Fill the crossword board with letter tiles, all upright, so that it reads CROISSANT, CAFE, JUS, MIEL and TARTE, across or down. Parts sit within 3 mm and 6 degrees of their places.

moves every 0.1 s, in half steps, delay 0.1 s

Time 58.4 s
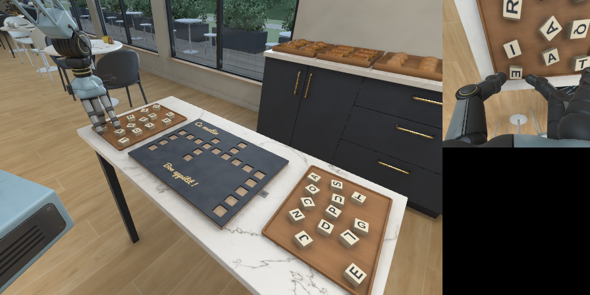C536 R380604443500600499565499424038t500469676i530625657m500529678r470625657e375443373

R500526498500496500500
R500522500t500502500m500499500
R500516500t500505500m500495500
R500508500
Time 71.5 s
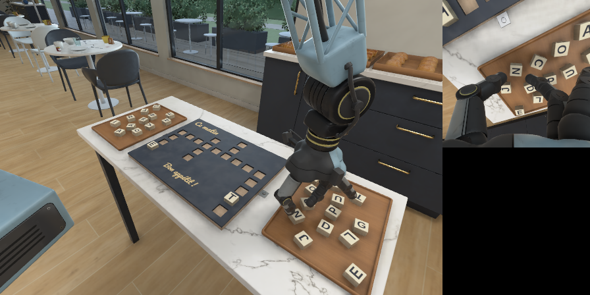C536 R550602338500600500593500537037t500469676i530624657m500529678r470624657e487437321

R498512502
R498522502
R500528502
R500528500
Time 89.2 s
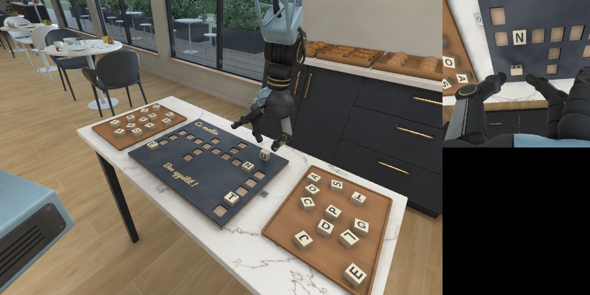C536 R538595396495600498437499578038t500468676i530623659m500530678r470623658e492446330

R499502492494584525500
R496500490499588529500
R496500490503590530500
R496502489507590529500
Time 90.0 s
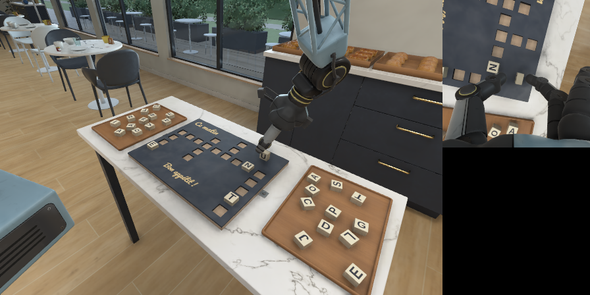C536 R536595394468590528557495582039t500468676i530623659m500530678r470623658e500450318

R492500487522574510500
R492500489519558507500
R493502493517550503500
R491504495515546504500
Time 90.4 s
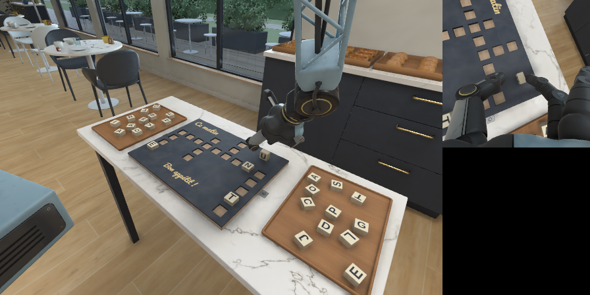C536 R535595392483582555592493539039t500468676i530623659m500530678r470623658e502447300

R491502493512536502500
R493500495510528498500
R495502497508524499500
R493502497508524499500
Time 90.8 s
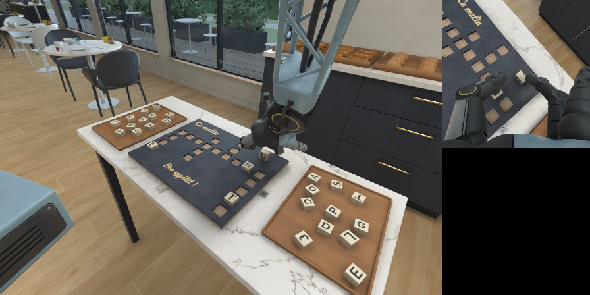C536 R534595392499576565599492511039t500468676i530623659m500530678r470623658e507452280

R493502497510524498500
R495500497510526498500e538614378
R498500498510526498500
R494500501510528498500
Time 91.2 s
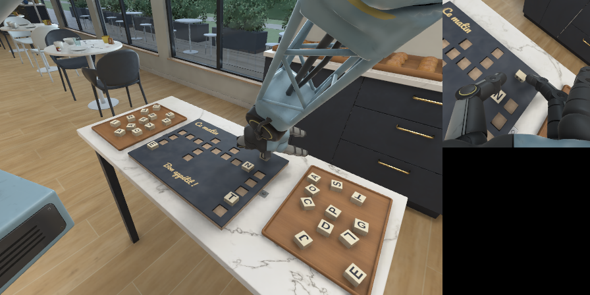C536 R534596391512573568599491492039t500468676i530623659m500530678r470623658e515470257

R494502499510530498500e521612432
R496500499510530496500e516598453
R494500501509530494500e514582475
R494502499511532494500e515568491
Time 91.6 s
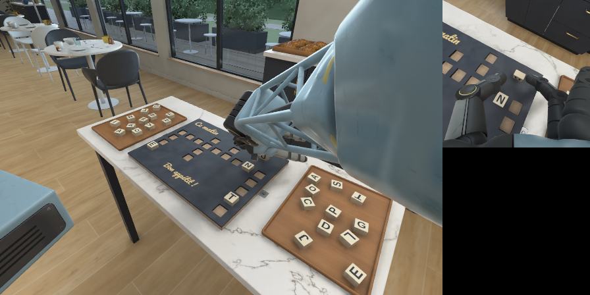C536 R533595391525569568596491473039t500468676i530623659m500530678r470623658e519492243

R492502499511536494500e518554513
R490504502511546492500e527534550
R490502502510544490500e527514575
R492500503509532490500e521502565
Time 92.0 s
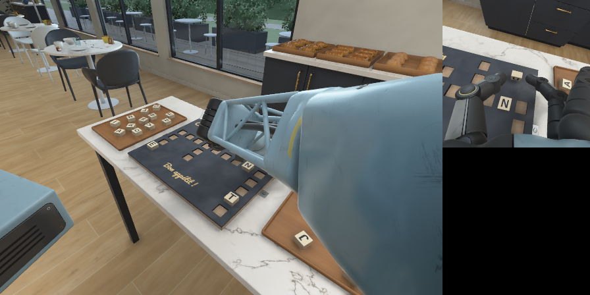C536 R532595390548561562583491445039t500468676i530623659m500530678r470623658e523503245

R498506502503518495500e514506544
R503522506
R505524505
hold
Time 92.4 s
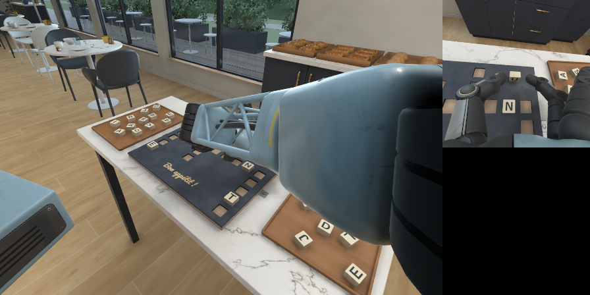C536 R532597391560557556573491432039t500468676i530623659m500530678r470623658e526506255

R500502500
hold
hold
R507514503
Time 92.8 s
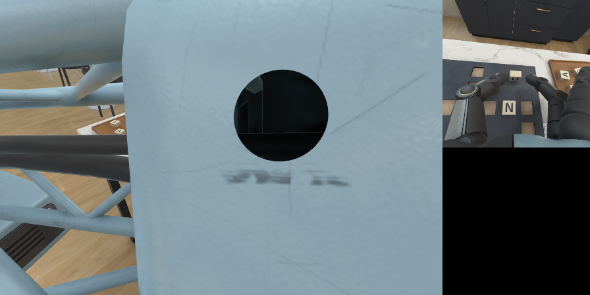C536 R533599391560557556573490432039t500468676i530623659m500530678r470623658e527507256

R514526508
R514532510
R510528509
R505524507
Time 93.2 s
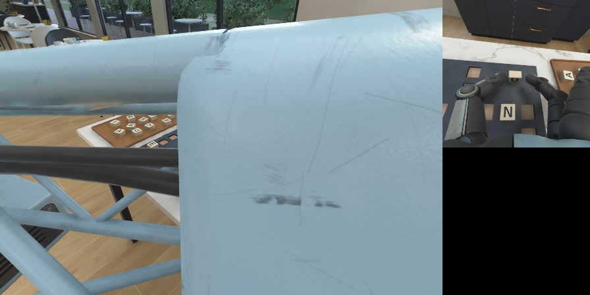C536 R535603392560557556573490432039t500468676i530623659m500530678r470623658e528510257

R505518507t500501500i500502498m500499500
R503512504t500505500m500495500
R502506502
Rm500495500
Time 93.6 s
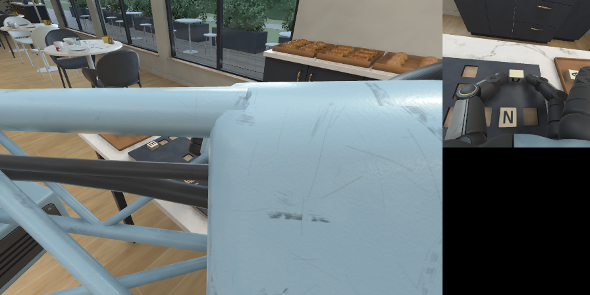C536 R536607394560557556573490432037t500469676i530622659m500529678r470623658e528514259

R500502500t500505500m500495500
Rm500495500
Rt500501500m500499500
Ri500501499m500497499r500499500
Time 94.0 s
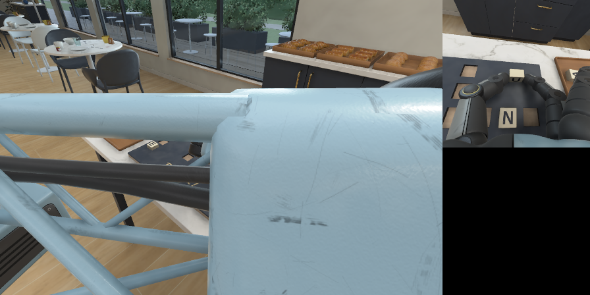C536 R536608394560557556573490432027t500474676i530622660m500524678r470623658e528514259

R500496500t500501499i500499500r500498502
R500494500t500503499i500499501m500495498r500498502
R500492500498500500500i500499500m500496499r500499500
R500490502495500505500
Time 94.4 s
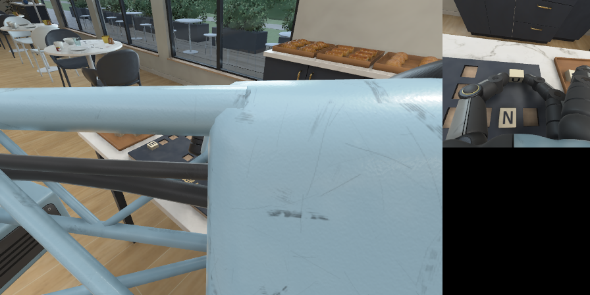C536 R536607394560557556573490432027t500473676i530618663m500524678r470620661e528513259

R500488502490500510500
R502488502486500513500i500496503r500496503e494440525
R505490503480500516500e492422536
R505490503475500520500e487406545
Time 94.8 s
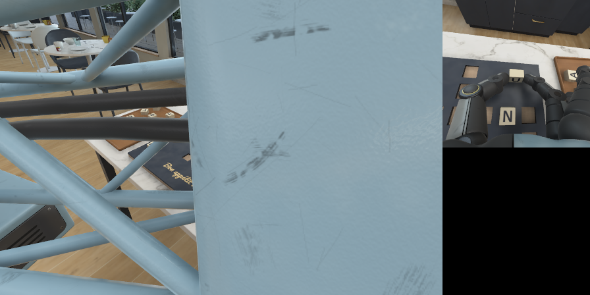C536 R536605394556566551573490433027t500474676i530617663m500524678r470617663e528504262

R503488506473500523500
R505488505472500525500
R507492505472500525500
R505492505474500525500e482446552
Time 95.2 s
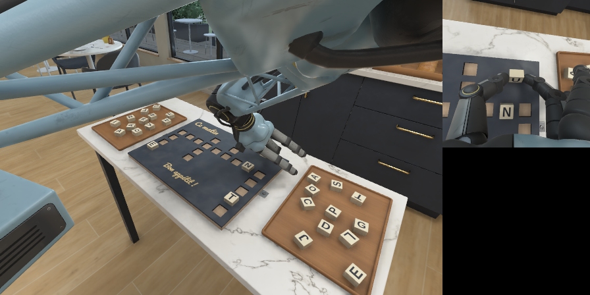C536 R537604395543582537575490435027t500474676i530614665m500524678r470615665e524485273

R505492505471500523500e491472544
R507494505470500525500e494482550
R505496507470500525500
R505500507468500528500
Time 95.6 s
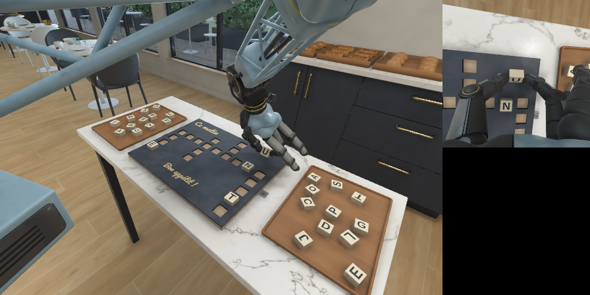C536 R538602396528594519577490437027t500474676i530614665m500524678r470615665e521476283

R507502507465500532500
R506504509463502533500e518552568
R506504509463500533500
R505506507463500531500
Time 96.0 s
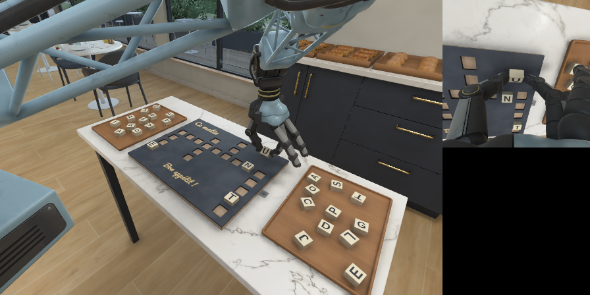C536 R539603397506600495579492439027t500474676i530614665m500524678r470615665e523482295

R505508507464500528500
R505510507468500526500
R505510505471500523500
R505510503475500520500
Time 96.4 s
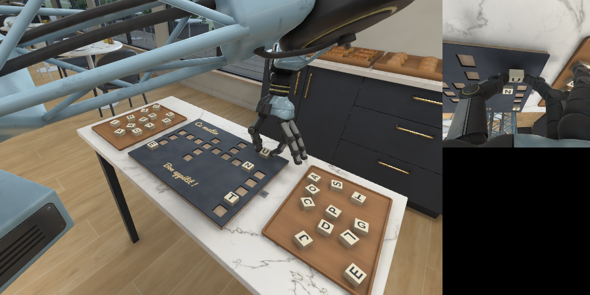C536 R540604398486595471581494441027t500474676i530614665m500524678r470615665e525494312

R503510504479500518500
R502510502484500513500
R502510502489500508500
R500510500494500503500t500501500m500498500
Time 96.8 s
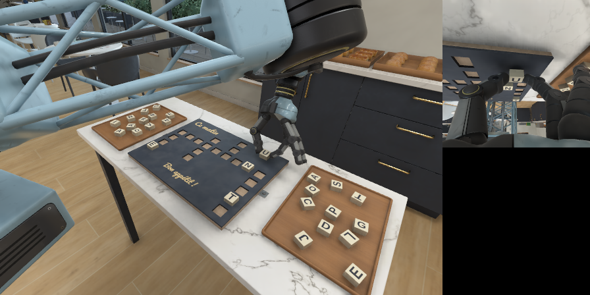C536 R540606398475588459581496442027t500474676i530614665m500524678r470615665e524503324

R500508500t500499500m500499500
R500504500m500501500
Rt500499500
Rt500499500m500502500
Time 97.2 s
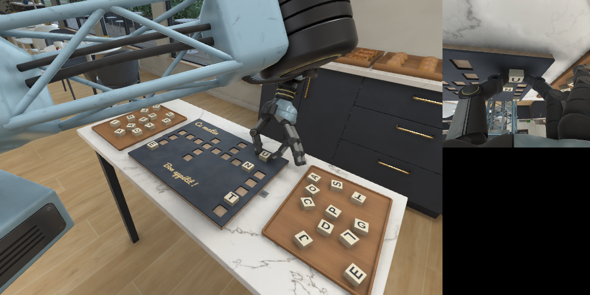C536 R540607399474587457581496442029t500473676i530614665m500525678r470615665e524506326

R500498500t500498500
R500490502t500495500m500504500
R501478504t500496500i500503498r500503498
R503466506i500506495r500506495
